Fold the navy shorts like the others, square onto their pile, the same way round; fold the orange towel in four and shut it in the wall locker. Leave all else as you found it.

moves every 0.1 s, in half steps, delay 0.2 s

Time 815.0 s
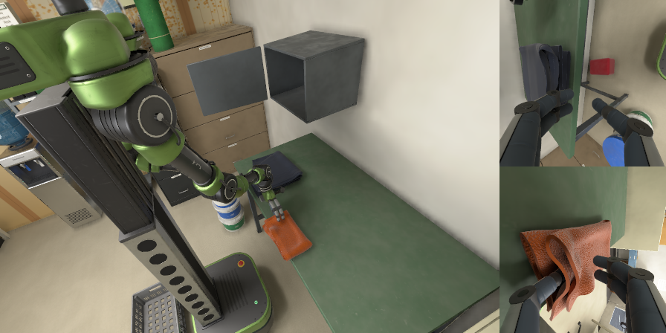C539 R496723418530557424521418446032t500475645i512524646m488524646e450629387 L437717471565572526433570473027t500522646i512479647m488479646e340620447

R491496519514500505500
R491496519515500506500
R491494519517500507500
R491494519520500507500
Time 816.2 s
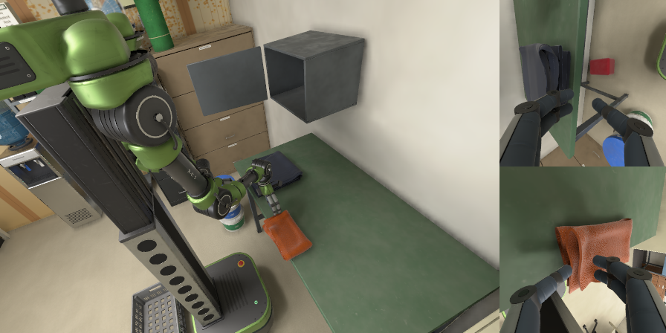C539 R491719427523580445530441425031t500476645i512523647m488524646e444634373 L437718471565572526433570473027t500522646i512479647m488479646e340620447

R486456502524494505500
R490466500518496503500
hold
hold
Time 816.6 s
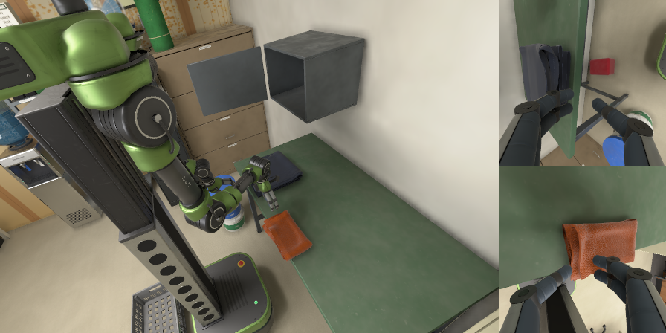C539 R489710429522590462535456417031t500476645i512523647m488524646e439636362 L437717470565572526433570474027t500522646i512479647m488479646e340620447

R500498500
R500498500
hold
hold
R498500496502496501500t500491500i500509499m500508500
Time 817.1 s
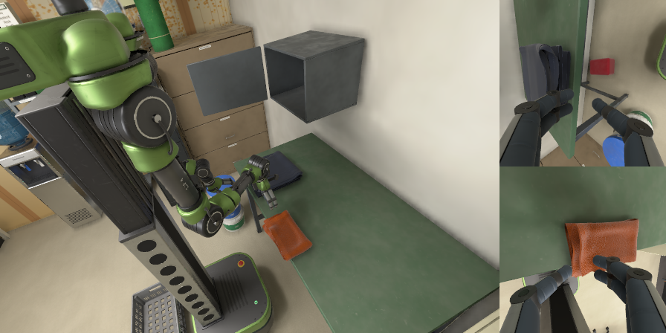C539 R488708429521591464536459416031t500476645i512523647m488524646e438636361 L437717470565572526433570473027t500522646i512479647m488479646e340620447

R496500495503494500500t500487500i500513499m500512500
R494500491503490500500m500511500
R492500487504486498500
R487500481504480498500
R484500474505474496500
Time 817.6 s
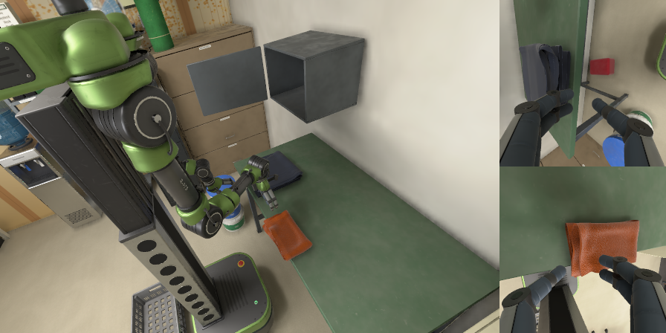C539 R488708428523591466538460417051t500465645i512533646m488533646e437636360 L437717470565572526433570473027t500522646i512479647m488479646e340620447

R484500471506468495500
R484502468506466495500
R484502468505464494500
R484502471506464492500
